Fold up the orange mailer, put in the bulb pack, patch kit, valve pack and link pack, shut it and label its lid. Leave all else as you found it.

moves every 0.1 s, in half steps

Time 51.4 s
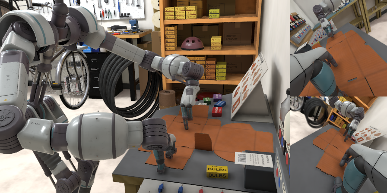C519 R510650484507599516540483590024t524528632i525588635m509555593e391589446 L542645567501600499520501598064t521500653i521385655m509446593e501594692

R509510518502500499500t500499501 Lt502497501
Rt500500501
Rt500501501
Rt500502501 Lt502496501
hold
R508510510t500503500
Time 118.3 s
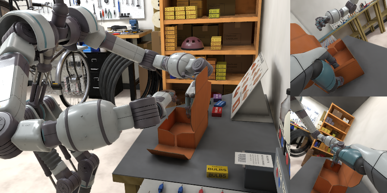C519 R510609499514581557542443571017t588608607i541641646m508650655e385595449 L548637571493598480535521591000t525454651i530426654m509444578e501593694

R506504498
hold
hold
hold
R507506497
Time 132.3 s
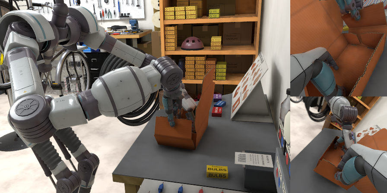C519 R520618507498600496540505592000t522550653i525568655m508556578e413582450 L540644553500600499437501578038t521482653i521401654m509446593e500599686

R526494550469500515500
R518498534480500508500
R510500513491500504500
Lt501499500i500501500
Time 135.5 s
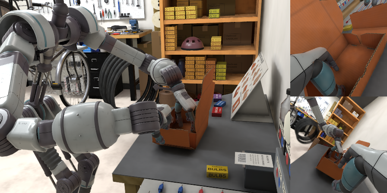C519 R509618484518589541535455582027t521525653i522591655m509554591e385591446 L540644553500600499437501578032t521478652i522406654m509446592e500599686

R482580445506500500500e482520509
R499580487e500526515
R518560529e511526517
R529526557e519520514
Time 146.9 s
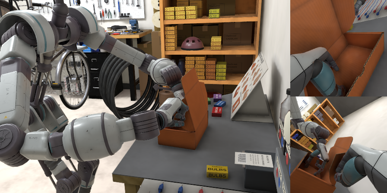C519 R528616506551571549542430558000t522549652i525567653m508554590e384608458 L540644553500600499437501578032t521479652i522406654m509446592e500599686

R512498558492536490500t500496501m500500502
R528496558492534490500i499507502
R542494550493532492500i499506502e506476483
R549496543496528495500
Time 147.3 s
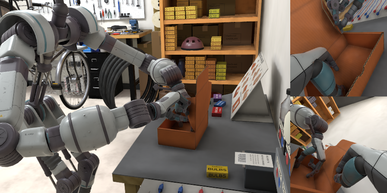C519 R532615515563570534549431552000t522544653i524571654m508554593e379607456 L540644553500600499437501578032t521479652i522406654m509446592e500599686

R542498529499520498500i499505502
hold
hold
hold
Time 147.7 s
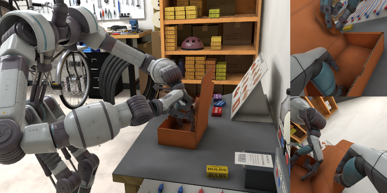C519 R537614518566570528553430548000t522544653i524574656m508554593e383603453 L540644553500600499437501578032t521479652i522406654m509446592e500599686

hold
Ri500501500
R494504500501498502500t500498500i500503500
R463504504502492506500t500495500i499507499
R438506506503488512500t500492500i499511499e457476478
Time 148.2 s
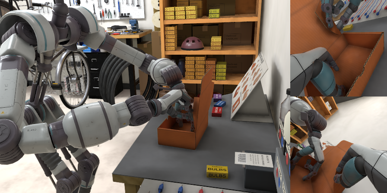C519 R534614519565570530553431549003t521542653i524576655m508554593e381603453 L540644553500600499437501578032t521479652i522406654m509446592e500599686

R437510510503492518500t500490500i498514499e463456467
R456514513501500523500t500489500i498516499e483452468 L499526503
R481518518497510525500t500488500e500474485 L500504504t501504501i500495501
R501518519495516526500t500488500i499507500e514512507 L500476504t501500501i500500501m500500501
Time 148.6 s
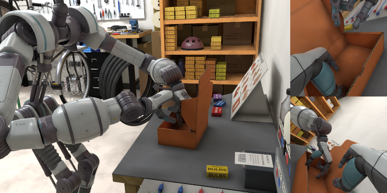C519 R523616522554578530562439549024t521530653i522593654m508554593e376595448 L539644553500600499437500578034t521480653i521405654m509446592e500599687

R510514520495522526500t500488500i500506501e524540527 L504434505t500495500i500505500
R511516522493526526500i500504501 L506402509500502500500t500490500i501510500m500500501
R513514521493528526500 L506406521494510496500t500489500i501511500
R513516523493526526500 L508434536489520494500t500490500i501511500
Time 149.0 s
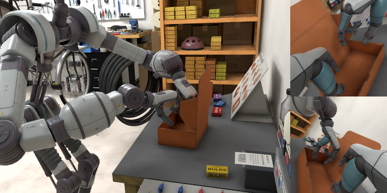C519 R525620526543588519579453540038t521518653i522598655m508554593e382604454 L540628555501600498439502579023t522472653i522412655m509446592e504593689

R513518523492526529500 L510456548484528493500t500491500i502512500
R513520523491526527500 L512466551482532492500t500491500i502512500
R513520521493524525500 L512474551480534493500t500491500i501505500
R511526517494520524500 L514476551478534494500t500492500i500505500e472462580
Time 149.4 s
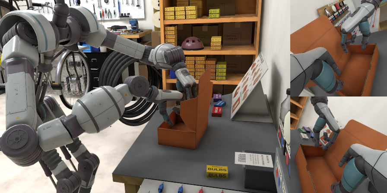C519 R527623529531595510590468528038t521518653i522598655m508554593e393611462 L543621563505599488454513588007t522463653i524425655m509446593e500586704

R512542514494520528500 L519478548477534496500t501491497i502512496m500500499e474462571
R516562513493522531500 L528484543476534499500t500501500i500501500m500500501e479470556
R519576510493520531500 L535492538475532502500t499500501i499499501
R517578506494516528500 L541494533475532503500t500495499i500504499m500500499
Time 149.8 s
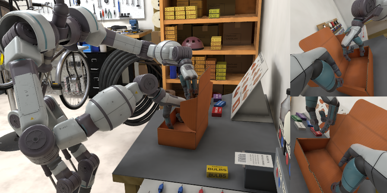C519 R529635531510599503599489514038t521518653i522598655m508554593e404615469 L547616572503595470479530593000t522457653i524429655m509446593e495580715

R512566502495512519500 L547496531476532505500t500501500i500499500m500499500
R504556500496506512500 L547500526474532506500t500499500i500500499
R502546499 L549500526474532506500t499503501i499495501m500500501
R502540499 L548500524474532506500
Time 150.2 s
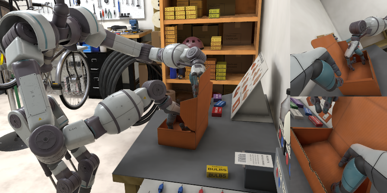C519 R531644531501600500600499508039t521517653i522597655m508554593e408617473 L556615577492589455498545589000t522456653i524429654m509445593e494586713

R498540501 L551502525475532508500i500498501
L553508524477532507500
R499540498t501501500i500501500 L556506523477532507500
L558504520479532506500
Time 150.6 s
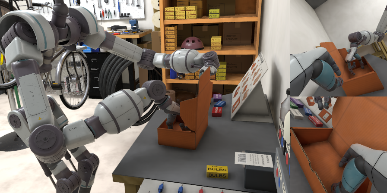C519 R531644532501600500600499508039t521516653i521597654m508554593e408617474 L565614582477579443514561578000t521456653i524427655m509446593e498594700

L559504513481530506500
Rt501503501 L565504500484526504500e553482397
Ri500502501 L576504474491516504500e559466384
Rt502503501 L578504447499508503500e559456377
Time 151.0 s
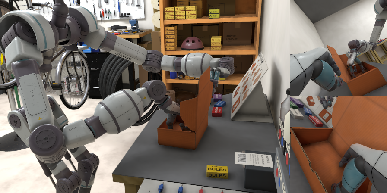C519 R531644532500600500600500508039t521516653i521597654m508554593e408617474 L576613583465570438524571566000t521456653i524427655m509446593e507592680

Ri501502501 L536504419e535478410
Rt502504501 L488504412e506506461
Ri501503501 L455506447503498497500e481528523
Ri500503500 L448504493500496496500e468534565
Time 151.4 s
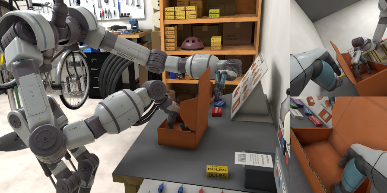C519 R531644531500600500600500509039t521517654i522598655m508554593e408617474 L577613569464570439525571566000t521456653i524427655m509446593e510591669

R498540501500502500500t501504500i500503500 L445508524499492492500e454536594
L443510529496488489500e446538601
L442512523495480487500
L441512513495474487500i500501500
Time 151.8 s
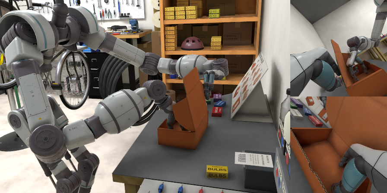C519 R531644532500600501600500508039t520517653i521598654m508554593e408617474 L566615574475571434525570567000t521456653i524427655m509446593e500598689

Rt503504500 L442510500496468489500
L443506486496466489500
Rt504505500 L447504470498464490500e440514571
Rt504506500i499505501 L449502454500466489500i499493502e455506555
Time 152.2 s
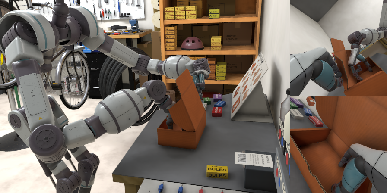C519 R531644532500600500600500508040t520516653i522597654m508554593e408617474 L558614574499571429514570570000t521456653i526436652m509446593e487603706

R500540496500500500500t504507500 L458504437500466489500i498488503e473502535
Rt505507500 L470504424500468489500i497484505e491498514
L483504419499472492500i496479506e510490498
Rt505505500i501500500 L491504418499476496500i496476507e526482485
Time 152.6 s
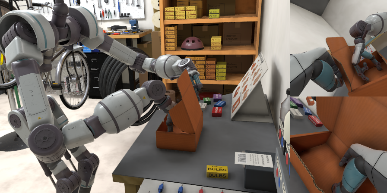C519 R531644531501600499600499508041t518517653i520601655m508554593e408617474 L555613565521571432503569573000t521458653i526441650m509446593e484600712

Rt503506500i501495500m500500498 L492504436498486501500i495473507e523486487
Rt504509500i502491500m500499496 Li495471507e513494490
Rt503510500i501491500 Li496473505
Rm500500496 Li496477503
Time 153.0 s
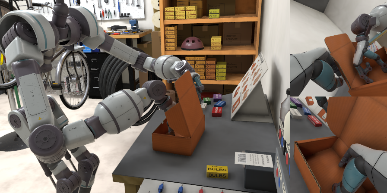C519 R531644531501600500600499508037t518518653i521596655m508554590e408617474 L555613558525570433498569572000t521457653i524429655m509446593e487599710

R497540503t503506500i501496500m500500496 Li497478503
Rt504505500i501498500m500500496
Rt503504500i500499500m500500496
Rt503504500m500501499
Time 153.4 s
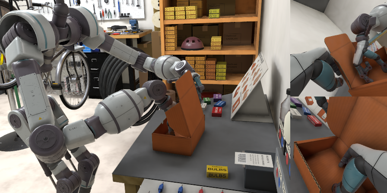C519 R531644531501600500600499507038t518517653i521596654m508554585e408617474 L555613559525570433498569572001t521457653i524426656m509446593e487599711

Rt503503500i500501500m500500501 L493502488500506500500i497482502
Rm500500503 L495502498501512502500i497483502
R490522497m500500503 L493504503500522506500
R484496487t503502501m500500503 L493506503501530508500i498487501
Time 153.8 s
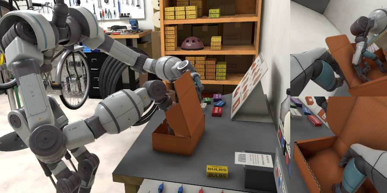C519 R531645531501600500600499507038t518518652i521597654m508554587e408617474 L555614560519570431502570572004t521457653i523419657m509446593e486602709

R476486467m500500503 L491508504499536509500i499492501
R471488445500498500500 L491508506501536508500i500501500
R471504445t501499500i500502500m500500504 L492510507502536510500i501510499e525500460
R480518461 L493510509502536510500i502514498e530494458
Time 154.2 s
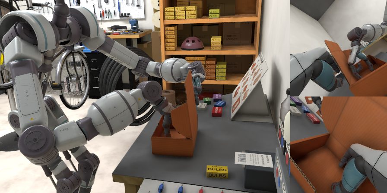C519 R526643522500600500600500508037t521519653i521597654m508554590e401615468 L552615561498571429515570570006t521457653i522414657m509446593e488605701

R491530482 L496510506501528508500i502513498
R497538493 Li501510498
R497538499 Li501507498
R497538499
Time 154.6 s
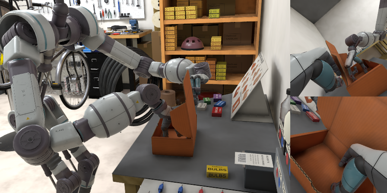C519 R525644520500600500600500509038t522518653i521598654m508554593e399614467 L551616562487570430521571567000t521457653i524428655m509446593e491605697

Rt499500501
Ri501500501
hold
Li500500501
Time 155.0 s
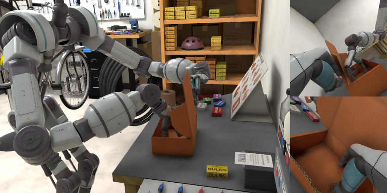C519 R525644520500600500600500508038t522518653i521598654m508554593e399615467 L551616562487571430521571568000t521456653i524430654m509446593e491605697

Rt498500501 Li500499500
R497540499500498500500 L507504497i500499500
Li500498500
Rt498500500 L507504495
hold
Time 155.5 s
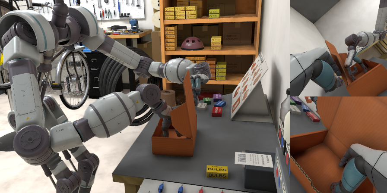C519 R525644520500600501600500509038t522518654i521598655m508554593e399614467 L551616562487571430521571568000t521456653i524429654m509446593e491605696

Rt497499500
Li499498501
R499538498i501501501
R498518494498494501500 L504502500501500502500
R498496490498490501500e497482482 L503502503500498504500
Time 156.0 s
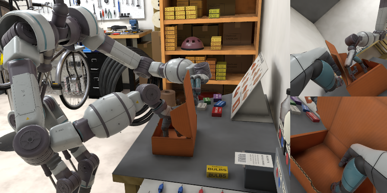C519 R524644520500600501600500510038t522518654i521598655m508554593e399614467 L551616562487571430520571568000t521456653i524427655m509446593e491605696

R501492482500482500500 L502500506500496506500
R506494478500478500500t500500499 L497500508
R504510483500482500500t501501499i499499499 L496498510501496504500
R501524493t502500500 L496500510501496504500i500501499
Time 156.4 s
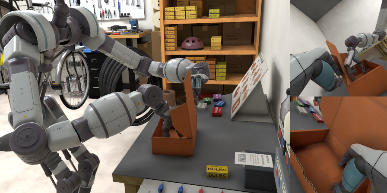C519 R525643516500600500598500521039t520517653i522599656m508554593e398610462 L551616563486570430517571568000t521456653i524427655m509446593e490604699

R502534499 L499500509501496504500
R502540499 L497502508501496504500
R500542500 L484506502500490500500
R499544498500500500500t502501500 L466512496499482496500
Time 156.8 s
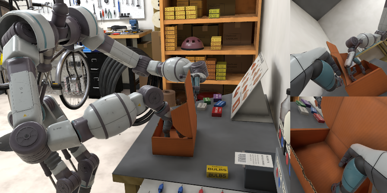C519 R526644516500600500597500523039t520516653i521597654m508554593e399610463 L549615565488571430512571570000t521456653i524428655m509446593e488604702

Ri500502500 L454514488499474492500e458504556
Rt502502501i500502501 L451514481500470489500i500500501e461494559
L454510471500468489500
Rt502502501i500502501m500501501 L460506464501468491500
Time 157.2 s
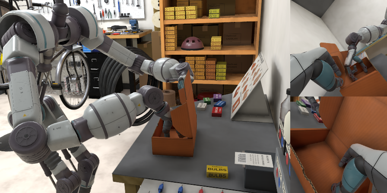C519 R526644516501600500597499523039t520517653i521597654m508554593e399610463 L542617563504571430505570571000t521456653i524429655m509446593e481603713

Rt502502501i500503501 L476502473500478494500
L492500486499490496500i499497500
Rt502503501
Ri500504500 Li499496501
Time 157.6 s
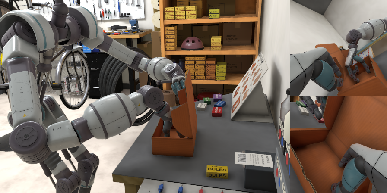C519 R526644516501600500597499523039t521517653i521597655m508555593e399610463 L537617560516570431498570571000t521456653i524430655m509446593e481600716

Rt503503500m500499500
Ri500505500 Li499496501
Rt503503500
Rt503504500
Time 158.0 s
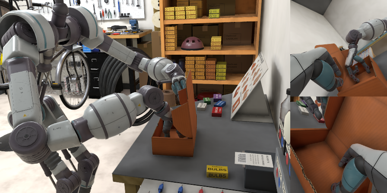C519 R526644516500600500597499523039t521517653i522597654m508554593e399610463 L537617560516570431499570571000t521456653i524428655m509446593e481600716

Ri500505500 L505504491500498500500
L504502483502494499500
L502500478503490497500
L504500477502486495500e530456505
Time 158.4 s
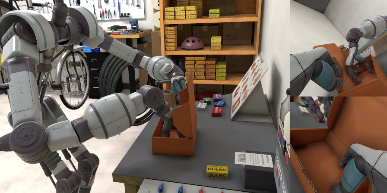C519 R526645516500600500597500523039t521517653i522598654m508554593e399610463 L537616557521571432496570572000t521456653i524427655m509446593e484596716

Ri499505501 L501498476500486496500e527464502
Rt502504501 L500496474500490496500e511500489
L503494471500490496500e486544475
Rt503505501 L507498469500488496500e467578461
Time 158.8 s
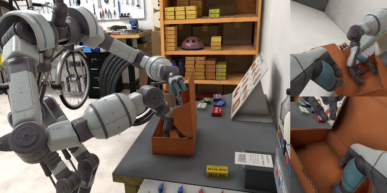C519 R525644516500600500597500523038t521517653i522598655m508554593e399610463 L537614553527570434494570571000t521456653i524427655m509446593e486596715

R500544500i499506501 L513498469501484497500i500498500e457592452
L517500463501482497500e452604435
L523500461500480500500
L519504471500486500500
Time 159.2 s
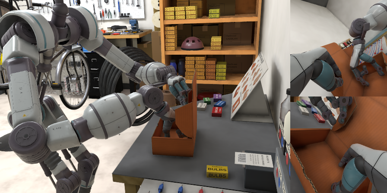C519 R525644516501600500597499523038t521518654i521598655m508554593e399610463 L539613546536569438486570570000t521456653i524428654m509446593e478614703

Li499497501
hold
Rt503504500i499506500
hold
hold
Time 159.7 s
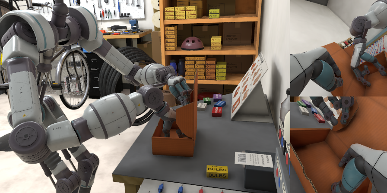C519 R525644516501600500597499524038t521518653i521598655m508554593e399610463 L539613545537569438485570570000t521456653i524426655m509446593e476618700

L509506496i500499501
Ri500507500 L511508496
Rt504503500
hold
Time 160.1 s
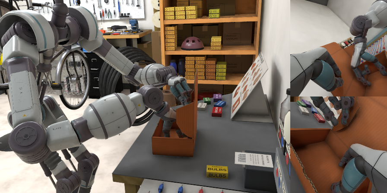C519 R525644516500600500597500523038t521518653i522598655m508554593e399610463 L540613545537569438485570570000t521456653i524426656m509446593e476617700

Li500500499
Ri499507500
hold
hold
hold
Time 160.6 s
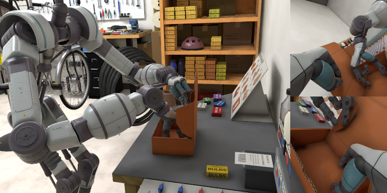C519 R525644516500600500597500524038t521518653i522598654m508554593e399610463 L540613545537569438485570570000t521456653i524427655m509446593e476617700

L496504501514498507500t501505500i499494500
L483504507527496515500t500508500i498490500
L477502507533494519500t500511500i497485500
L475502508536494520500t500511500i497483500
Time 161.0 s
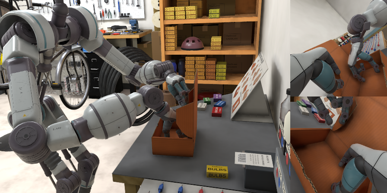C519 R525644516500600500597500524038t521518653i522598654m508554593e399610463 L536614547533580450479558579010t521463653i523419654m509446593e478617698

Ri499507500 L477504507536494520500i498486500
L478502509536494520500i498490499
L479502506533494519500i499496500
L481498506531492518500i500504500
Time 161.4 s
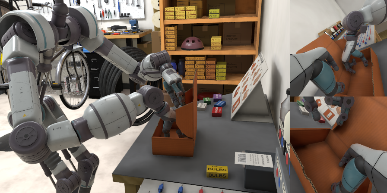C519 R525644516500600500597500524038t521518653i522598654m508554593e399610463 L530614550523593471469535588025t521471653i521405654m509446593e486613692

L483490500522484517500i501507501
L486480497515476516500i501507500
Ri498507501 L488470492504468511500
L492462490499464509500i500502500
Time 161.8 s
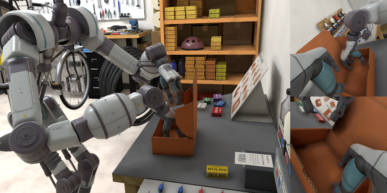C519 R525644516500600500597500524038t521518653i521598654m508554593e399610463 L526610551517597484453522585022t521471653i522412655m509446593e490613684

L493460488496464506500
L497458486495464504500
L499460486494466500500
Ri499507500 L500460485492468497500
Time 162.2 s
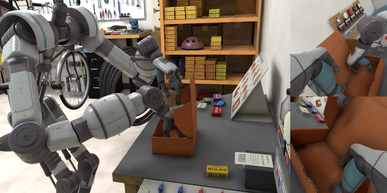C519 R525644516501600500597499524038t521518653i521598655m508554593e398610463 L523601549518597484433524570022t521471653i522412655m509446593e491616673

L505462485490472491500
L510462483488476486500
L514464481486480480500
L518466480484482476500e497506482
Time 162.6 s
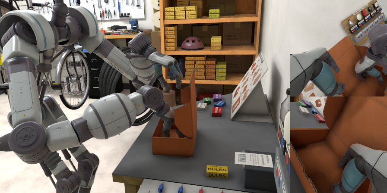C519 R525644516501600500597499524038t521518653i521598655m508554593e399610463 L524592546530593480425536555022t521471653i522412655m509446593e491618665

L520466479483484473500
L522464480481486469500
L522466480481488469500
L524468480480490467500
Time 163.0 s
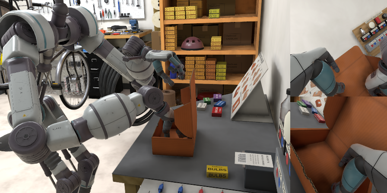C519 R525644516501600500597499524038t521518653i521598655m508554593e399610463 L528583542550582473429557542022t521471653i522412655m509446593e489620663

Ri499507500 L526470479480490467500
Rt504503501 L526472479481488469500e486514493
L530474477484490472500
L537480479486492475500
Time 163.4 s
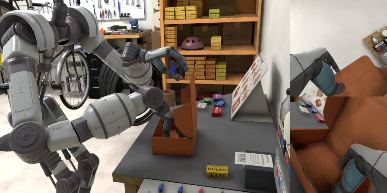C519 R525644516500600500597500524038t521518653i521598654m508554593e399610463 L533575539568566468441575528022t521471653i522412655m509446593e487623661

Rt504503501i499507501 L554490478491494482500
L569500479493496488500
L575510478e513490499
L568524481e512490504
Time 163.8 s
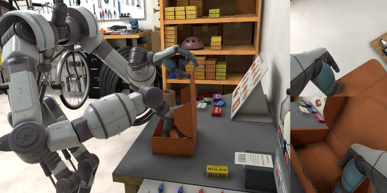C519 R525644516500600500597500524038t521518654i521598655m508554593e399610463 L544573535575557467448582523022t521471653i522412655m509446593e487622659

Ri499508500 L543538489e498500512
Rt504503500 L517552495e483514516
L506540498
L506520498
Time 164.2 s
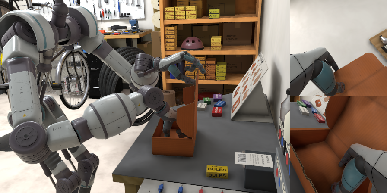C519 R525644516500600500597500524038t521518653i521598655m508554593e399610463 L548580534575557467448582523021t521471653i522412655m509446593e486623662

Lt500501501
L507508497
Ri499508500
hold
Rt504502500
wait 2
Ri499508500 L508508499498500494500t500498500i500504500
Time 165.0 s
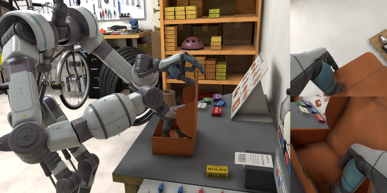C519 R525644516501600500597499524038t521518653i521598655m508554593e399610463 L548580534575557466448582523022t521472654i522412655m509446593e486624662

L504508500496500489500i501505500
L502510499494500485500i501505500
L501506497491500484500i501505500
Ri499508500 L501506497492500486500i500502500
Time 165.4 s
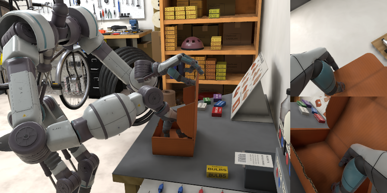C519 R525644516501600500597499524038t521518653i522598655m508554593e399610463 L547580534580547464457588519019t521471654i523417655m509446593e482626664

L499506498494500485500t501486497i501511497m500500498
L496506500495500487500t502474493i503522493m500501496e487508510
L494508500496500489500t503465488i505530488
L492508501496500491500t503471490i505526490m500500496
